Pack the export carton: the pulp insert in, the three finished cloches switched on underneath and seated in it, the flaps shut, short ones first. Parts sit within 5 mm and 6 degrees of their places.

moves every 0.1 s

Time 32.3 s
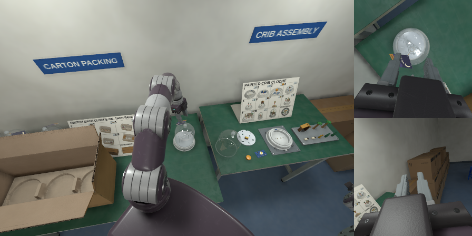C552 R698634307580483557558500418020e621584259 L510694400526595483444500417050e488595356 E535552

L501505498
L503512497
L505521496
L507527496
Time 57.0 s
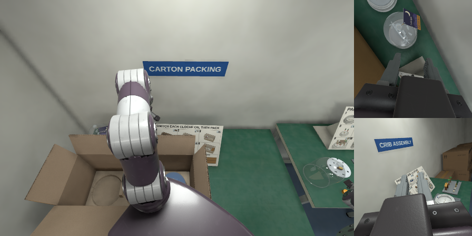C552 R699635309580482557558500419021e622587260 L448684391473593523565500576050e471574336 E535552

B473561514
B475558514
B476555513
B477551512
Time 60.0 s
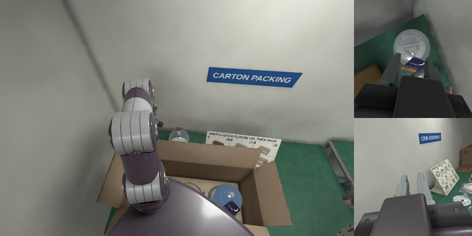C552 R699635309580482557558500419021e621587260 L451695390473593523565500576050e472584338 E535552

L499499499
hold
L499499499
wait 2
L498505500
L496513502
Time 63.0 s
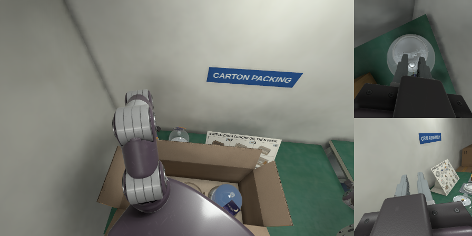C552 R699635309580482557558500419021e621587260 L446711394473594523565500576022e468600343 E535552

L500474499501501500500
L501465498
L502457496500502501500
L504452495500504501500
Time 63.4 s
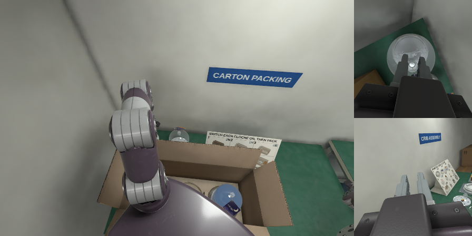C552 R699635309580482557558500419021e621587260 L447696393473593524568500574022e469587340 E535552

L505448494500506500500
L505444495500507499500
L505443496500507499500
L504442497500507500500
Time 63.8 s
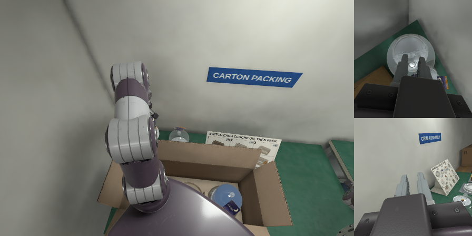C552 R699635309580482557558500419021e621587260 L450672391477593527575500566022e470567332 E535552

L504443498499508500500
L504443499499508500500
L504443500500508499500
L505442500500508499500
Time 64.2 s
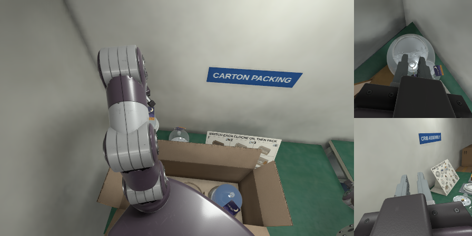C552 R699635309580482557558500419021e621587260 L452647391480594529583500556022e472551322 E535552

L504442499500508500500
L504441500501509500500
L504441500501509500500
L505442500500508500500
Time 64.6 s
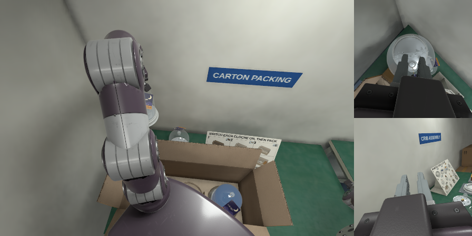C552 R699635309580482557558500419021e621587260 L454622391484594531589500545022e474542311 E535552

L504447500500507500500
L503454500501506499500
L502467500501505499500
L501479500
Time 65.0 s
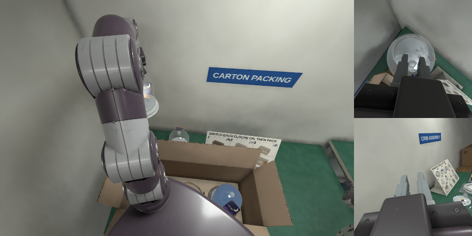C552 R699635309580482557558500419021e621587260 L455605391487594533593500537022e475538305 E535552

L500489499
hold
L499498499
hold
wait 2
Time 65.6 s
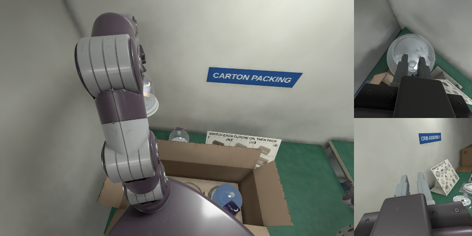C552 R699635309580482557558500419021e621587260 L455604391487593533593500537022e475538305 E535552

hold
L499498498
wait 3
B499496499
B497489497
B494482494
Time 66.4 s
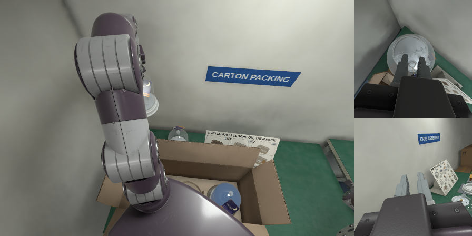C552 R699635309580482557558499419021e622587260 L456605390487594533593499537022e475538304 E535552

B491475491
B489467489
B487460487
B485455486
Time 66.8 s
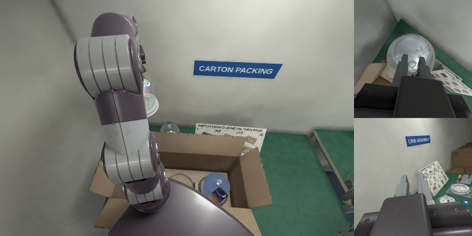C552 R699635309580482557558500419021e620587262 L456604390487593533593500537022e473538306 E535552

B483450484
B482445482
L500498497 B480442481
B479438480
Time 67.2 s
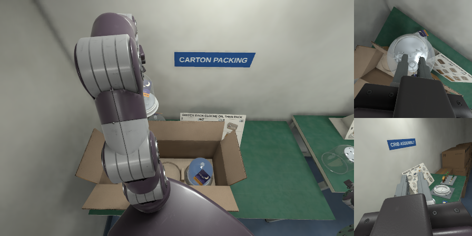C552 R699635309580482557558500419021e619587263 L455605390487594533593500537022e472538306 E535552

B478436479
B478435478
B478434478
B478434479
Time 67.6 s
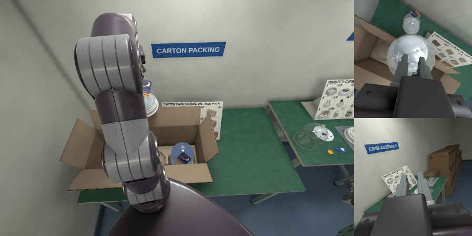C552 R699635309580482557558500419021e619587264 L455604391487593533593500537022e472538307 E535552

B478436479
B478438479
B480442481
L497499500500501500500 B482445482
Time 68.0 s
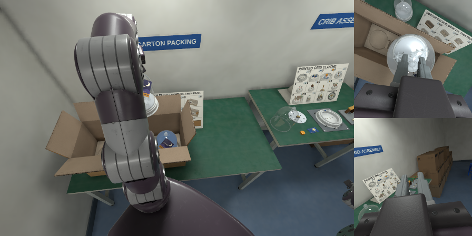C552 R699635309580482557558500419021e619587264 L455604391487593533593500537022e472538307 E535552

L498499501 B483450483
B485456486
B487461488
B490467489
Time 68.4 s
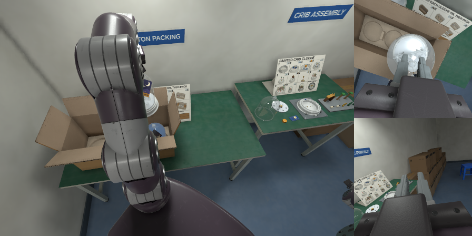C552 R699635310580482557558500419021e619587263 L455604391487593533593500536022e473538307 E535552

B492475491
B494482494
B496489497
hold
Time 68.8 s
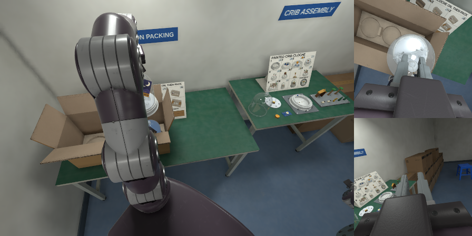C552 R699635310580482557558500419021e620587262 L455604391487593533593500536022e474538306 E535552

hold
hold
hold
hold
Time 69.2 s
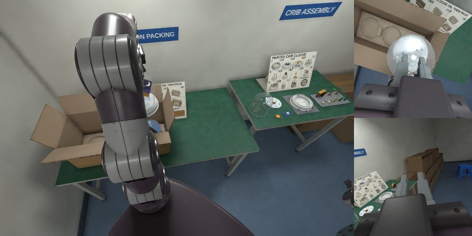C552 R699635309580482557558500419021e622587260 L455604391487594533593500536022e475538304 E535552

hold
hold
hold
hold
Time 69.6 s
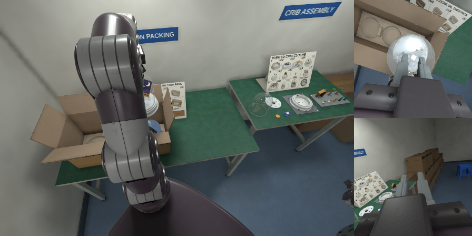C552 R699635309580482557558500419021e621587260 L455604391487593533593500536022e475538305 E535552

R493501503499498501500 L506498497500503500500
R486503508499495502500 L516498495499507500500
R475506516499491504500 L530498492498512500500
R463509523498486506500 L543498490497517500500
